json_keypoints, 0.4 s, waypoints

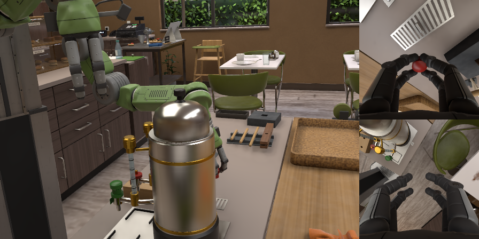R 636 -107 1201, 3 4 -100, 86 -51 1, 26, tips 18 -21 147, 18 21 147, -18 21 147, -18 -21 147. L 530 369 830, 7 21 -97, -97 24 -1, 2, tips 19 9 145, 18 -9 145, -18 -10 146, -18 12 146. Base. Camera 1197 -458 1331, -67 68 -29, 73 69 -5
{"right": {"points": [632.1, -111.3, 1320.8, 616.2, -95.1, 1200.7, 655.4, -118.5, 1201.1], "thumb": [18.0, -20.6, 147.0], "index": [18.4, 21.0, 146.7], "middle": [-18.4, 21.0, 146.7], "ring": [-18.4, -21.2, 146.8]}, "left": {"points": [522.2, 343.5, 947.1, 519.8, 371.7, 829.9, 540.9, 366.4, 830.3], "thumb": [19.1, 8.7, 145.3], "index": [18.4, -9.1, 145.5], "middle": [-18.4, -10.2, 145.5], "ring": [-18.4, 11.9, 145.6]}, "base": [0.0, 0.0, 0.000]}

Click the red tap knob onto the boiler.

{"right": {"points": [631.3, -112.1, 1321.1, 615.5, -95.9, 1201.0, 654.8, -119.3, 1201.4], "index": [18.4, 21.2, 146.6], "middle": [-18.4, 21.1, 146.7], "ring": [-18.4, -21.3, 146.8]}, "left": {"points": [461.8, 260.0, 986.9, 467.4, 295.2, 871.9, 485.4, 286.5, 871.8], "thumb": [18.1, -5.8, 138.7], "index": [18.4, 12.3, 133.9], "middle": [-18.4, 11.5, 134.6], "ring": [-18.4, -9.9, 134.8]}, "base": [0.0, 0.1, 0.000]}
